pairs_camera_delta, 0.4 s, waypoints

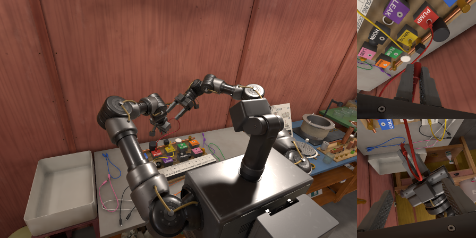R -33 -28 1117, -69 72 -8, 57 46 -69, 79. L -93 71 1153, 4 49 87, -81 -50 32, 11. Camera 922, 7 -86 -51

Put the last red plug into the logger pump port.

R: position x=+4 y=-8 z=-3 grip=+11 | L: position x=+0 y=+0 z=+0 grip=-11
